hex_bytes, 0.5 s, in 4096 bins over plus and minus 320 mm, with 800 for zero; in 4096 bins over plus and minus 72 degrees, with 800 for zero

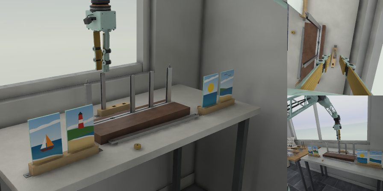R -183 332 1462, 0 100 1, -65 0 76, 40. Base. Camera 567, 0 31 95, 100 -1 0

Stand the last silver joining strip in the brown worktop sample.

8017FB9F98058007FFC5D800800800
